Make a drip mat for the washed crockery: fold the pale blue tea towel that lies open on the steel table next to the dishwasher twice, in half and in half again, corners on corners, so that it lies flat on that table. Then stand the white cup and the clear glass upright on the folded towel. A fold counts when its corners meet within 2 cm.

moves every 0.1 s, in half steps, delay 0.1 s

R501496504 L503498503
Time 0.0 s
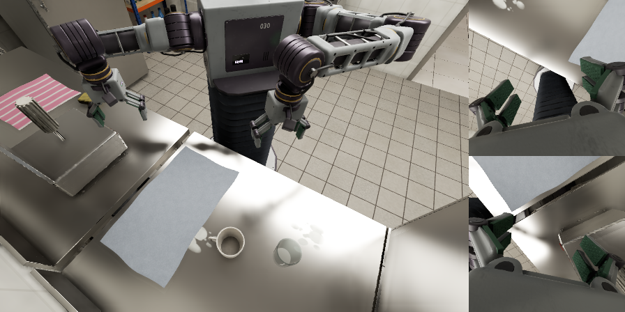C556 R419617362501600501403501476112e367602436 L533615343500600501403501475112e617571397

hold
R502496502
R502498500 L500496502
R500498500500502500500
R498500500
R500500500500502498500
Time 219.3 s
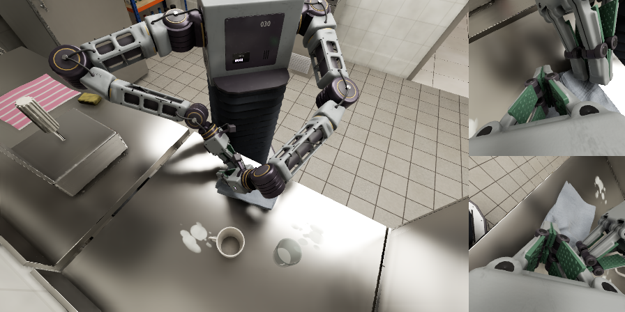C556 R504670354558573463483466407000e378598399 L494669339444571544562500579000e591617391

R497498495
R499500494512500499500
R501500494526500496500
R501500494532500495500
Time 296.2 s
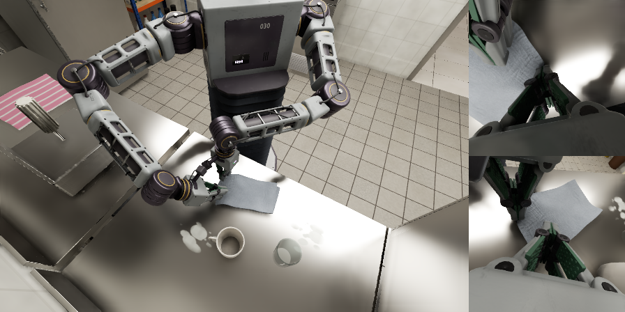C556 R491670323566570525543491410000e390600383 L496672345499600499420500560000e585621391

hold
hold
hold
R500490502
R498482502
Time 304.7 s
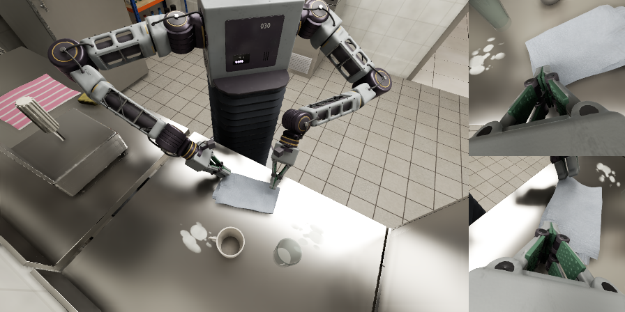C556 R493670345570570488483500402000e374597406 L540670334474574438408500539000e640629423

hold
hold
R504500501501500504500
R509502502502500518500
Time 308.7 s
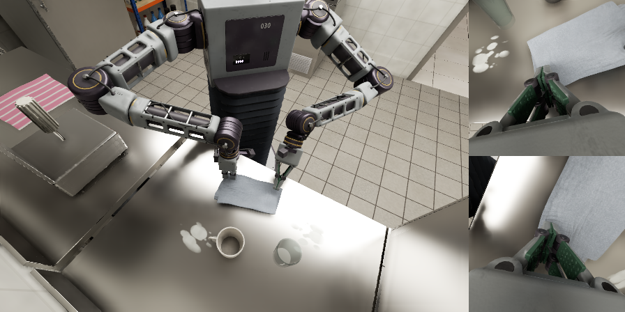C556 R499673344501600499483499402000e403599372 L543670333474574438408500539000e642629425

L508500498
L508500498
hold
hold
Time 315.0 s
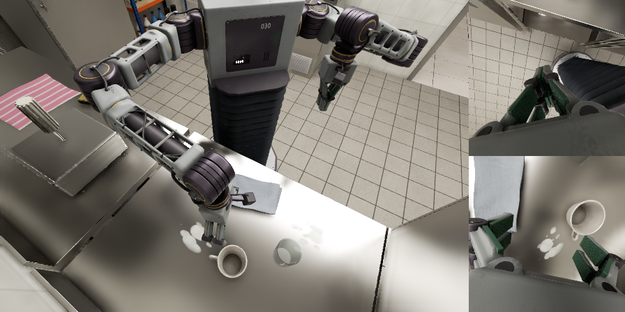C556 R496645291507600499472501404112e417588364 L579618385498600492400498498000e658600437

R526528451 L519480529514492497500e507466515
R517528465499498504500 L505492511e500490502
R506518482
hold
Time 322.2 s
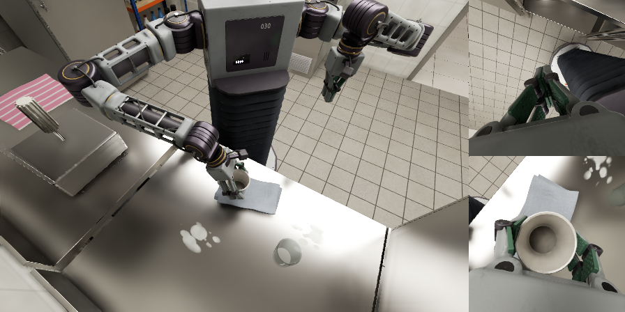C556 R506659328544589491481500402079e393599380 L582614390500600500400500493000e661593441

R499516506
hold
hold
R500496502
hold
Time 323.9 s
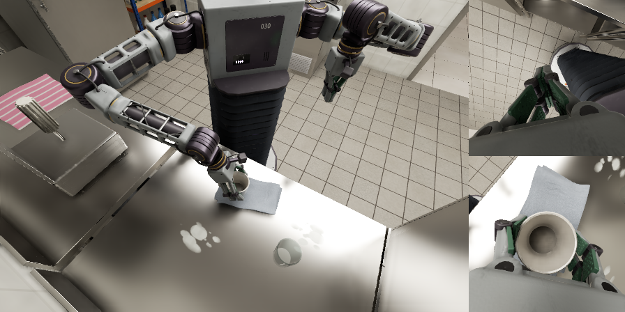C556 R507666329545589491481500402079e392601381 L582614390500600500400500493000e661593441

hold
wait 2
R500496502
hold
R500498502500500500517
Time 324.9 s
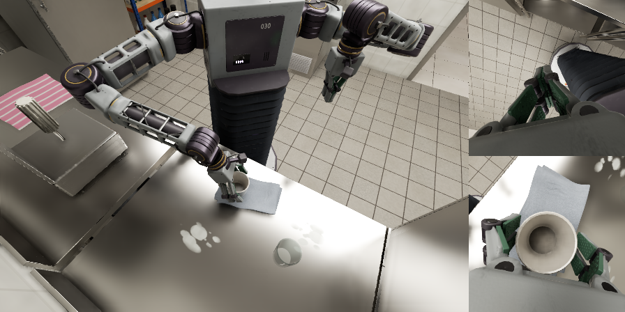C556 R507666329544589492481500402096e393601381 L582614390500600500400500493000e660593441

hold
hold
hold
R498494502
R497488503
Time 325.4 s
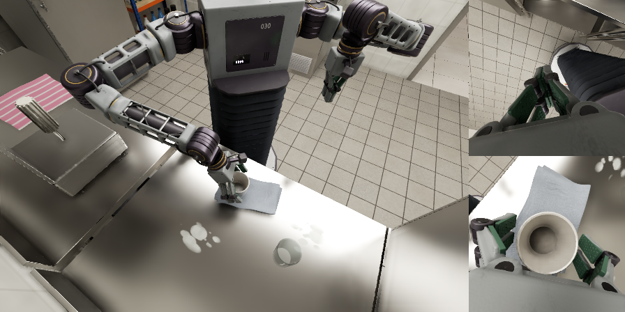C556 R507666329544589492481500402106e393601381 L582614390500600500400500493000e660593441

R491480504
R482464504
R475450506
R471442509
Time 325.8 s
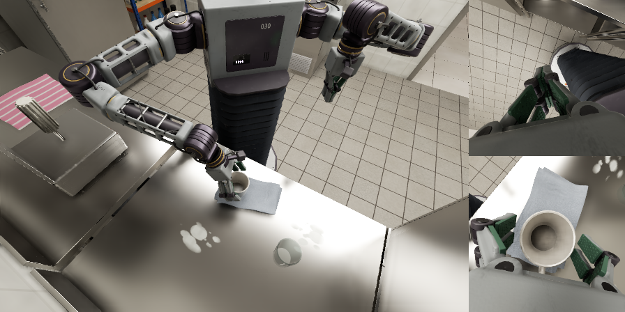C556 R505662330545589492481500402106e391600382 L582614390500600500400500493000e661593441

R473442508
R483460506
hold
hold
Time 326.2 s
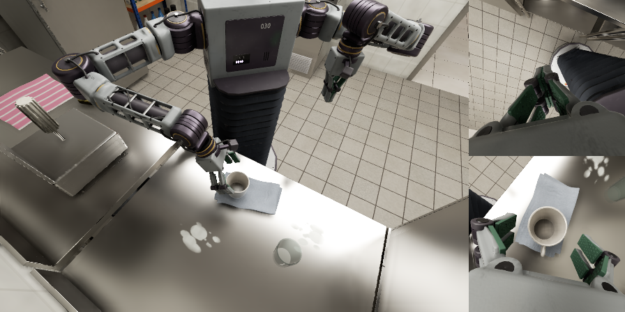C556 R499651331545589491481500402106e387597387 L582614390500600500400500493000e661593441

hold
R506484490500502502500
R516466478500506502500
R530452460501510504500
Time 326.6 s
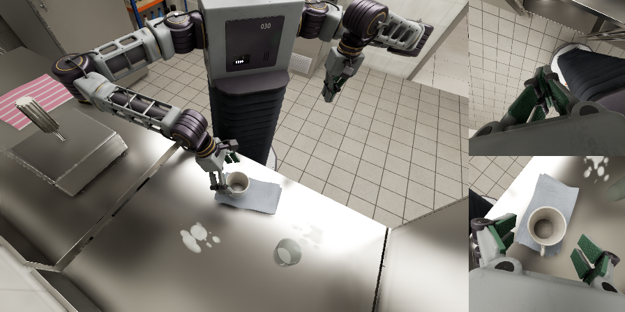C556 R500650330544589492480501402106e388597386 L582614390500600500400500493000e660593441

R543450443502516508503e557484442
R555464424504520509500e580482429
R562480412505524511503e598488425
R565492407505526511500e607488429
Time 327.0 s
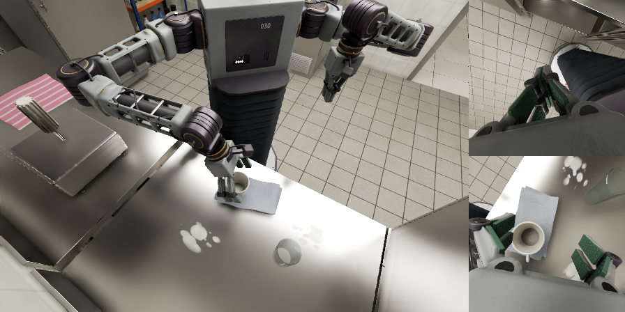C556 R508641317539592489470501405109e399594374 L582614390500600500400500493000e660593441

R564498410503526512500
R559498415502526510500
R558498419502524510500
R553500425502520508500
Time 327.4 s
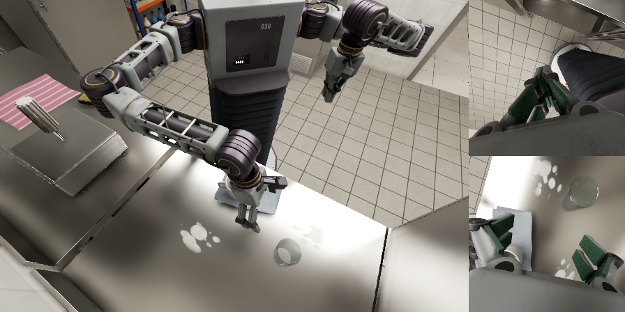C556 R522641297528595487452502412111e422592361 L582614390500600500400500493000e660593441

R550504429499516506500
R545510435499512504500e603496483 Le500502498
R536512449498506502500
R524510462
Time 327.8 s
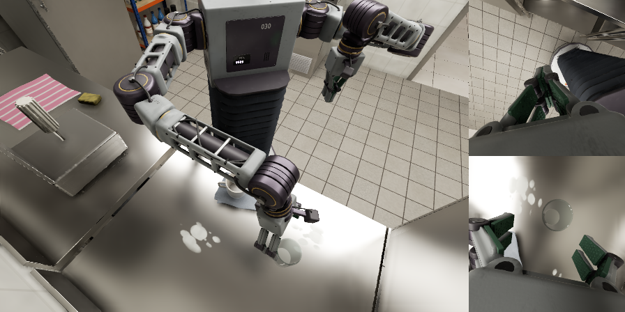C556 R533642281521597486442501419111e445590356 L583614390500600500400500493000e661593441

R510508481
hold
hold
R496498501
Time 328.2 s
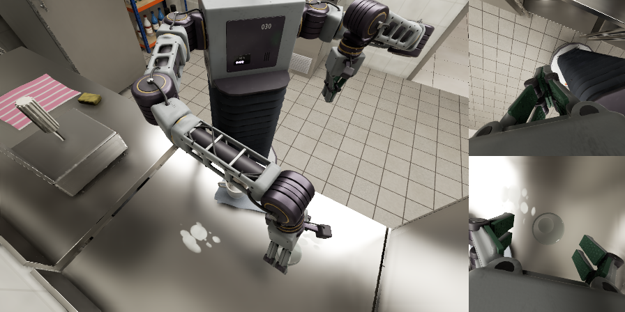C556 R537644276521597485441500419111e452591355 L583614390500600500400500493000e661593441

R498498500500500500500
hold
hold
hold
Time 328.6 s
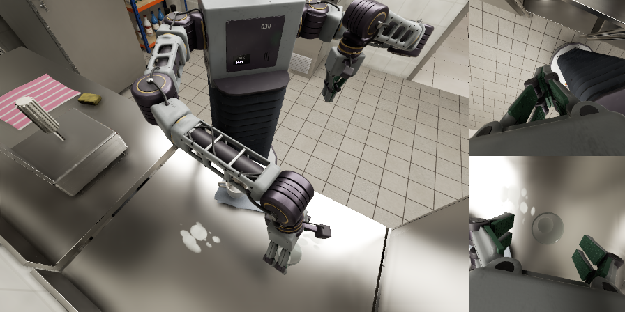C556 R537644275521597485441500419111e453591355 L583614390500600500400500493000e661593441

hold
R495496503
hold
hold
R497496503
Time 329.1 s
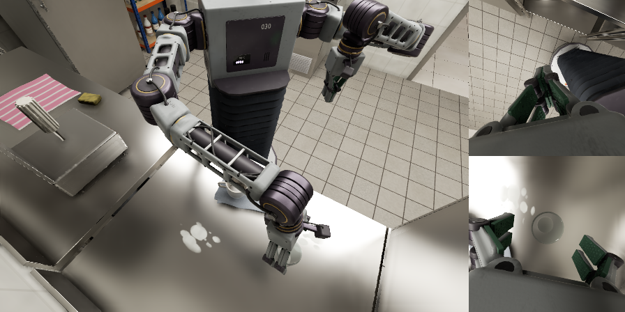C556 R537644276521597485441500419111e452591355 L583614390500600500400500493000e661593441

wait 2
R500510500
R502526498500502500494
R505540497
R507542496500500500485
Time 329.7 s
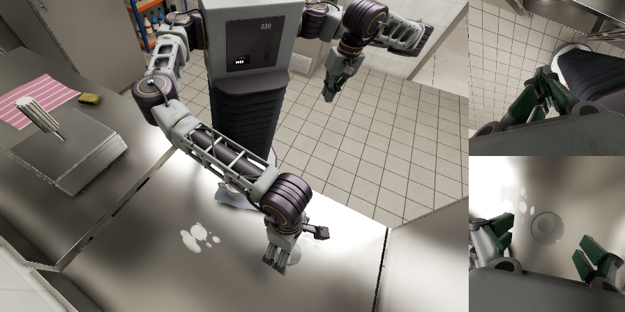C556 R537647275521597485441500419110e453592355 L582614390500600500400500493000e661593441

R509544496
R507542494500500498494
R505538497
R504530499
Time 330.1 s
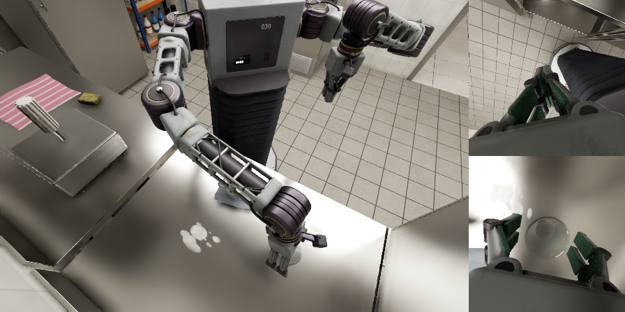C556 R539657274521597485441500419092e457597355 L583614390500600500400500493000e661593441

R502514500
hold
hold
R499496504498500500472
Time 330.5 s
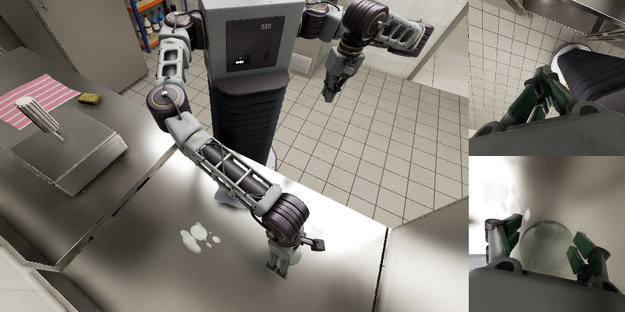C556 R540662273521597485441500419092e459599356 L583614390500600500400500493000e661593441

hold
R497496503500500500500
R496496501
Re511496502
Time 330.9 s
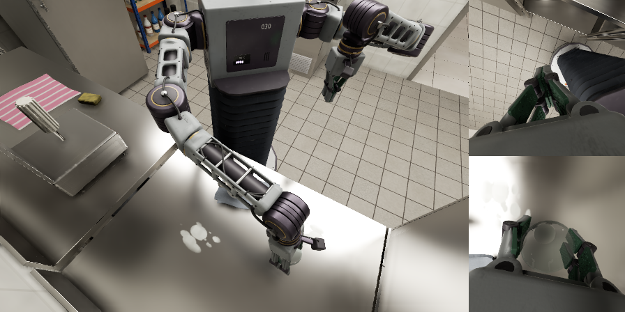C556 R540661273521597484441500419064e458599356 L583614390500600500400500493000e661593441

hold
hold
hold
R498498502500500500492
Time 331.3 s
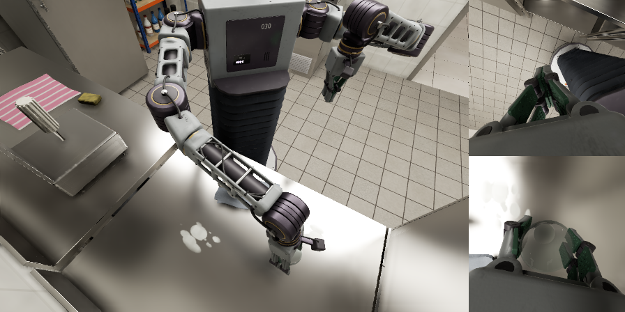C556 R540661273521597484441500419064e458598356 L583614390500600500400500493000e661593441

hold
hold
R497496503500500500490
hold
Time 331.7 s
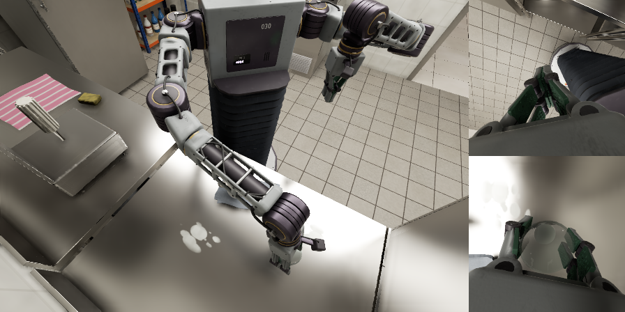C556 R540662273521597485441500419062e459599356 L583614390500600500400500493000e661593441

hold
hold
R497480507
R497464513
R492448528
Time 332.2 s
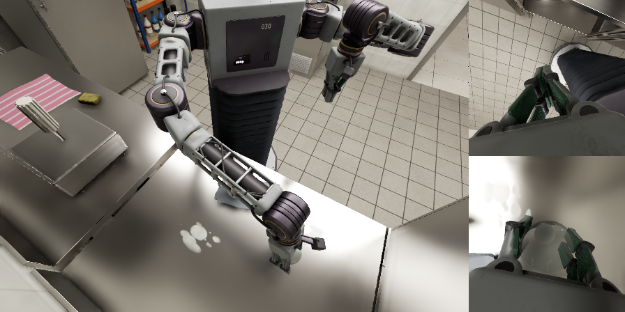C556 R540660274521597485441500419062e458598356 L583615390500600500400500493000e661593441

R488442548500498500500
R484454567500496500500e445478500
R484474582500496500500
R481488590500494500500
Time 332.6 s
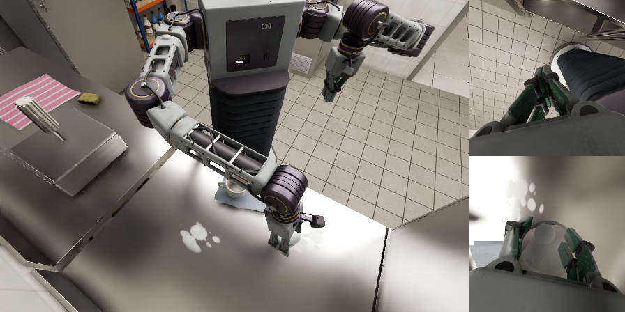C556 R538650285521597484442499419062e448594355 L583614390500600500400500493000e661593441

R479494599502494500500
R479498607502494500500e436502515
R478500614502492500500e440500516
R480504609502492502500e448500516
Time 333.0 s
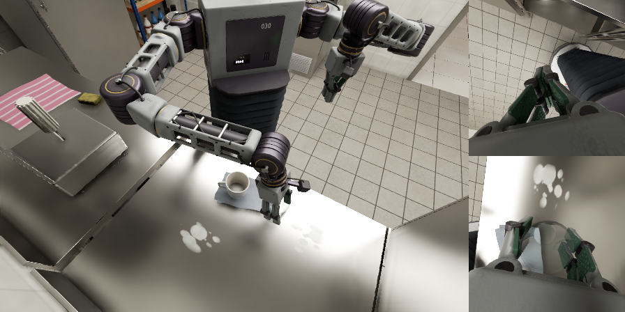C556 R534650306522596485446499416062e432593358 L583614390500600500400500493000e661593441

R483520588502496502500e466508512
R489528560e477514509
R493532532e493514504 Le499502496
R499522513e500508500
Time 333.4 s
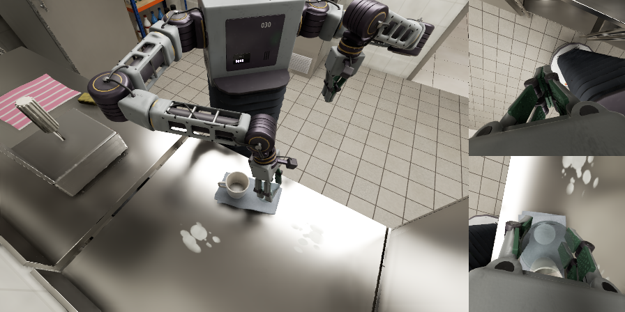C556 R531654323522596486448500415062e422594361 L582614390500600500400500493000e661592441

R497514505
hold
hold
hold
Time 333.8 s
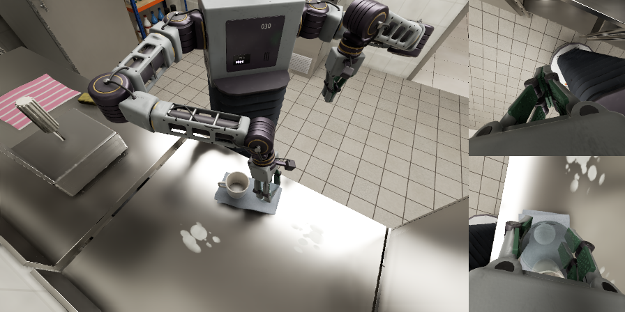C556 R531657323522597486448500415062e422595361 L582614390500600500400500493000e660593441

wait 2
R500498502
hold
R500496502
hold
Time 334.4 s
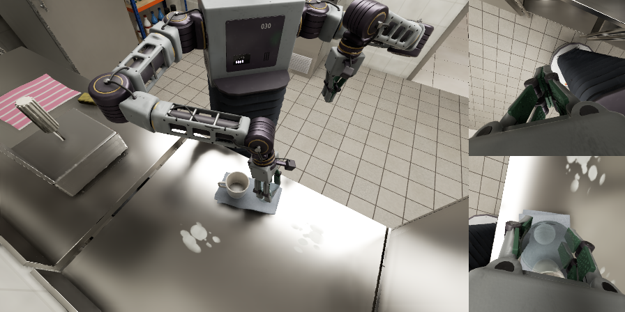C556 R531658323522597486448500415062e422595361 L582614390500600500400500493000e661593441

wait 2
R498500502
R498504502
R498508502
R498508502
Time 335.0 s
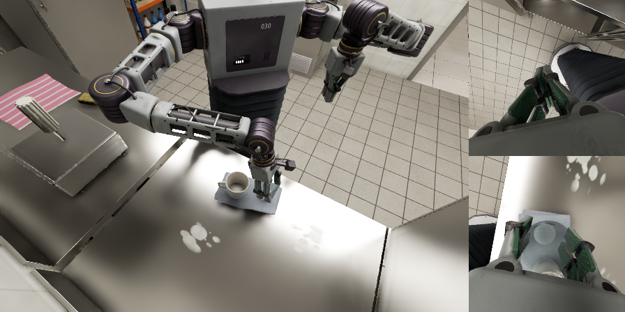C556 R531658323522597486448500415062e422596361 L582614390500600500400500493000e661593441

R498508502
R498506500
R500506500
R498508502
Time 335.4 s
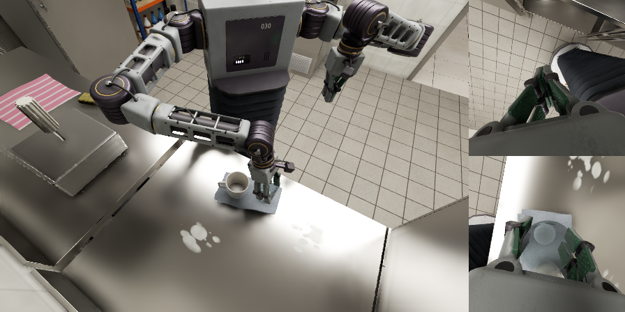C556 R531661323522597486448500415062e422597361 L582614390500600500400500493000e661593441

R498496502
hold
hold
hold
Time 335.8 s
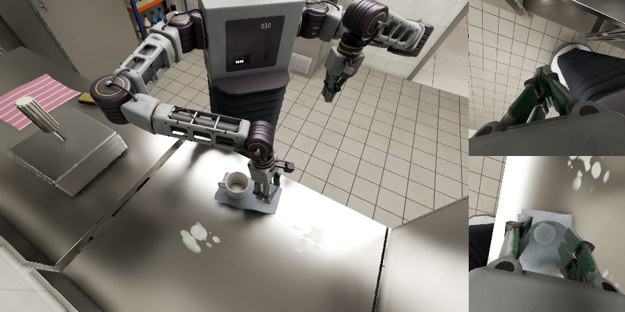C556 R531661323522597486448500415062e422597361 L582614390500600500400500493000e661593441

R498496502
hold
R498498500500500500517
hold
R500498502
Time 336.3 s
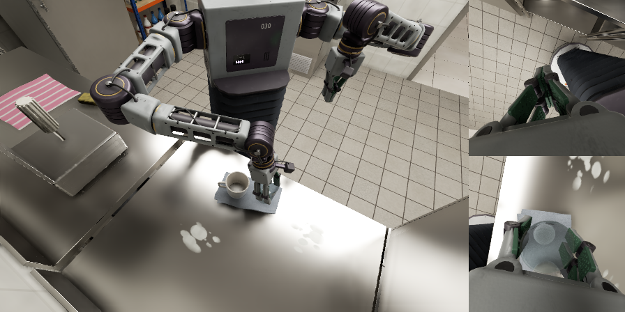C556 R531661323522597487448500415070e422597361 L582614390500600500400500493000e661593441

hold
R498498502500500500510
R498496502
hold
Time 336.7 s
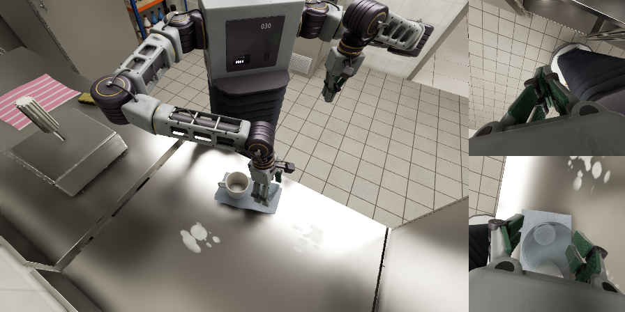C556 R531661323522597487448500415090e423597361 L582614390500600500400500493000e661593441

hold
R497492503
R495484503
R491468506
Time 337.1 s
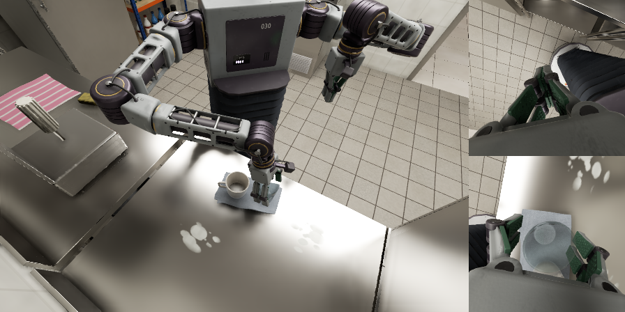C556 R531660323522597487448500415091e423597361 L582614390500600500400500493000e661593441

R488452509
R484440512
R484434512
R488446509
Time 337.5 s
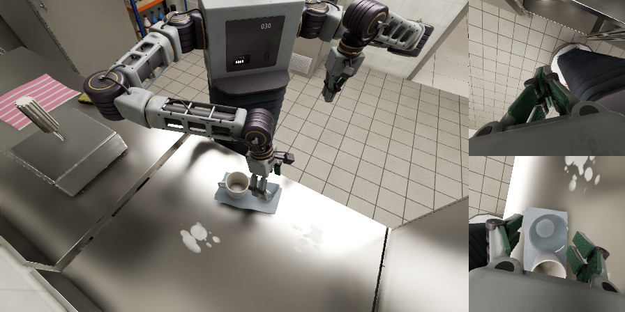C556 R529650325522597487448500415091e420594362 L582614390500600500400500493000e661593441

R493474506
hold
R500498500
hold
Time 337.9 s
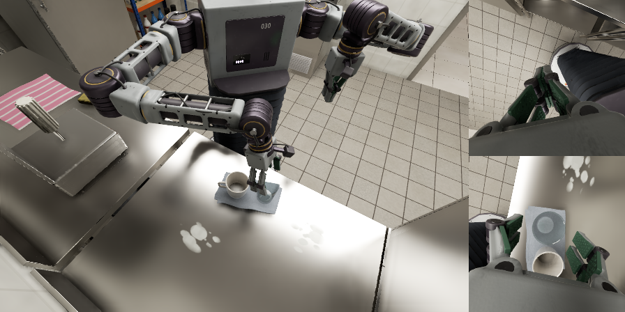C556 R528645325522597487448500415091e418592363 L582614390500600500400500493000e660593441

R497488503e500492498 L498498502500500500540
R491474506e495486503 L498496502500500500540
R483456508e491484504 L498496502500500500540
R469444509e478482511 L498498502500500500540
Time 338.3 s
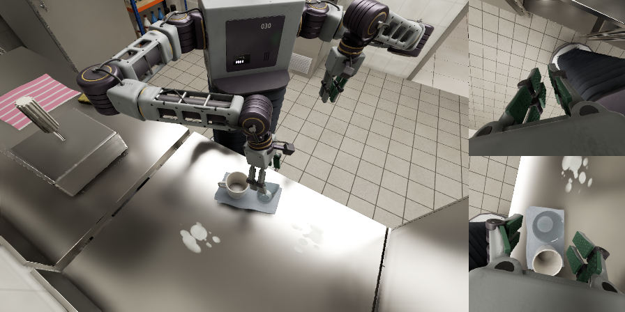C556 R526642326522597487448500415091e418590363 L582615390500600500400500493026e660593441

R448436508498500500504 L498496502498500500540
R422452509 L497500505500500500537
R407454507500500500506
R397464509
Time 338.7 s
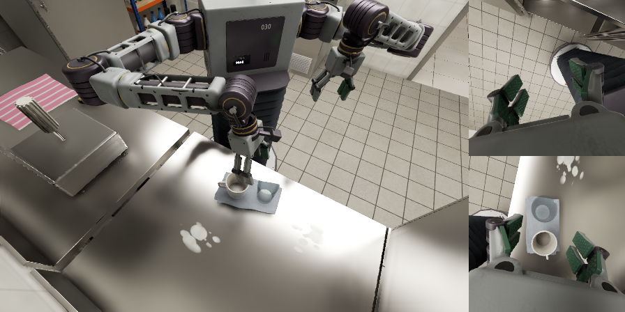C556 R514630327522597486448499415091e409586368 L582614390500600500400500493090e661593441

R397466507500500500508
R397466507e433496558
R397464507500498502508e436494562
R397464507e442498562
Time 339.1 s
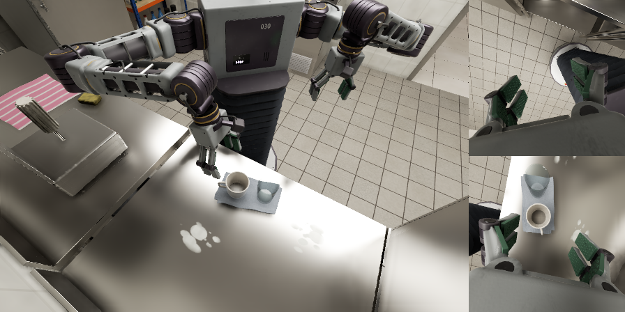C556 R492623328523596486448500415100e393586380 L582614390500600500400500493091e661593441

R409470506502500502500e455504553
R433476505e471500537 L500498502
R458484503
hold
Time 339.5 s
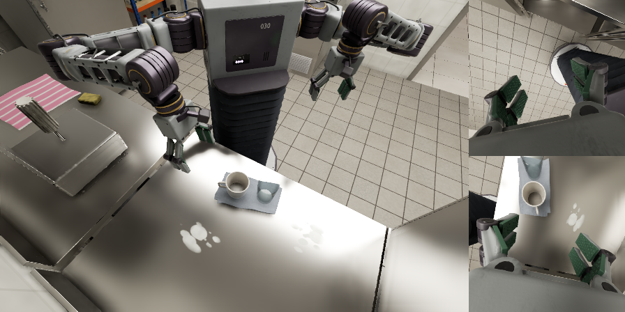C556 R475617329523596486448500414100e382586392 L582614390500600500400500493091e661593441

hold
hold
hold
hold
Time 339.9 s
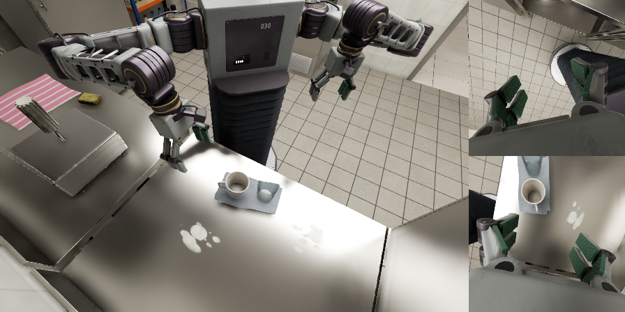C556 R474617329522597487448500414100e381586394 L582614390500600500400500493091e661593441

hold
hold
hold
hold
